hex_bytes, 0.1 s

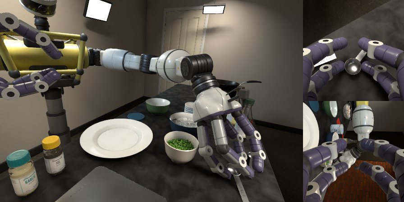R -252 44 370, 77 17 61, 14 -98 11, 27, tips 30 -26 235, 29 26 235, -29 26 235, -29 -26 235. L 270 294 327, 32 74 -59, -88 0 -48, 21, tips 29 21 234, 29 -25 234, -29 -32 234, -29 32 235. Camera 337, 2 33 95, 100 -6 0

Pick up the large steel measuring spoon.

800800800800800800DE1800800800800800800800800800800800800800800800800800800EEB8007EF800800810800800800800800800800
